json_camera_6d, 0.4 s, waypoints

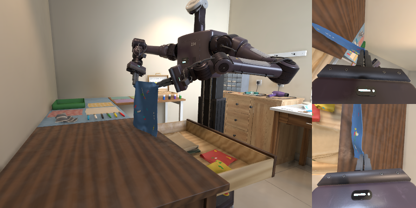R -124 -123 1025, -5 93 -37, -79 -26 -55, 2. L 17 -92 824, -87 23 43, -37 -89 -26, 2. Base. Camera 451, 0 -99 -17
{"right": {"position": [-0.124, -0.123, 1.025], "rotation": [0.610, -0.265, -0.747, -0.791, -0.263, -0.552], "gripper": 0.002}, "left": {"position": [0.017, -0.092, 0.824], "rotation": [-0.325, 0.390, -0.862, -0.369, -0.891, -0.264], "gripper": 0.002}, "base": [0.000, 0.000, 0.000]}

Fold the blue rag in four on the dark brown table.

{"right": {"position": [-0.125, -0.127, 1.027], "rotation": [0.637, -0.227, -0.736, -0.769, -0.245, -0.590], "gripper": 0.000}, "left": {"position": [0.018, -0.086, 0.827], "rotation": [-0.276, 0.507, -0.816, -0.399, -0.833, -0.383], "gripper": 0.000}, "base": [0.000, 0.000, 0.000]}
